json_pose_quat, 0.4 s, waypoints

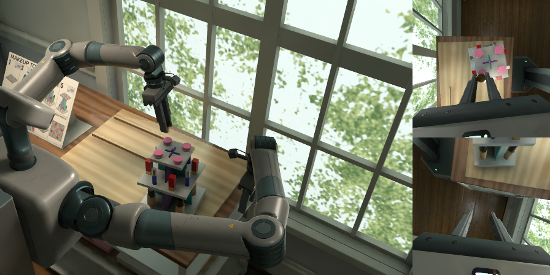R 494 -480 208, 0 10 -100, 100 0 0, 51. L 551 -123 342, 2 -20 -98, -99 -12 0, 24. Base. Camera -517 -853 1372, 68 36 -64, 50 -86 5
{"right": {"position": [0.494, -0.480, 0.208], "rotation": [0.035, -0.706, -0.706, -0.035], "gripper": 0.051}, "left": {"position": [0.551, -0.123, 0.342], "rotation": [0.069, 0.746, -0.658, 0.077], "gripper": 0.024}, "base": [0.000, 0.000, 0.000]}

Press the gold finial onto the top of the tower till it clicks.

{"left": {"position": [0.518, -0.172, 0.323], "rotation": [0.073, 0.705, -0.701, 0.072], "gripper": 0.000}}
